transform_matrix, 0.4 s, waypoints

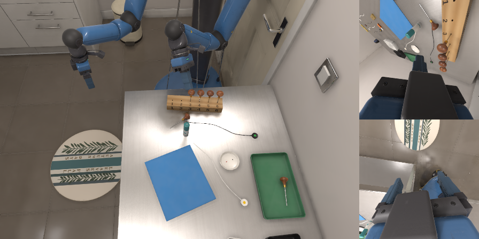R 585 -347 887, 5 -1 -100, -71 -71 -3, 94. L 523 121 985, 50 49 -72, -86 20 -47, 0. Base. Camera 1092 290 1757, -46 -16 -87, -37 93 2
right matrix: 0.705 -0.707 0.053 0.585 -0.708 -0.706 -0.010 -0.347 0.045 -0.030 -0.999 0.887; gripper: 0.094
left matrix: 0.089 -0.861 0.500 0.523 -0.851 0.195 0.488 0.121 -0.518 -0.469 -0.715 0.985; gripper: 0.000
base: 0.000 0.000 0.000

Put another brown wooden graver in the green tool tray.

right matrix: 0.705 -0.707 0.053 0.586 -0.708 -0.706 -0.010 -0.347 0.045 -0.030 -0.999 0.887
left matrix: 0.137 -0.853 0.504 0.532 -0.875 0.135 0.465 0.125 -0.464 -0.505 -0.728 0.979; gripper: 0.040
